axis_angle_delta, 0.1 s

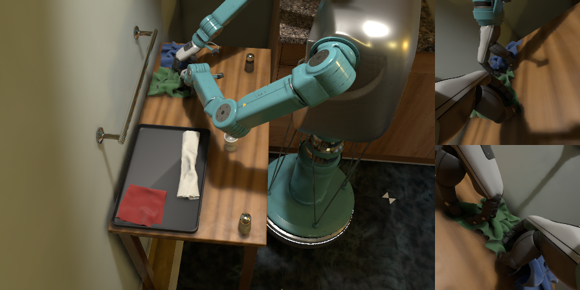R 610 -80 14, 3 2 -100, 86 51 3, 20, tips 16 32 122, 21 65 124, 4 68 124. L 550 16 13, 3 -2 -100, -76 65 -4, 15, tips 16 -34 122, 21 -62 123, 4 -67 124. Base. Camera 83 983 1107, 20 -56 -81, -94 -34 0

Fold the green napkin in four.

right position: 0.0 0.0 -0.2; rotation: 0.53 0.38 -0.76 0.1; gripper: 1.1; thumb: 0.0 0.5 -0.1; index: 0.0 -0.4 -0.1; middle: 0.0 -0.2 0.0
left position: 0.1 -0.1 -0.2; rotation: -0.68 -0.73 0.09 0.2; gripper: 1.3; thumb: 0.0 -0.1 0.1; index: 0.0 0.1 0.0; middle: 0.0 0.0 0.0
base: 0.0 0.0 0.0
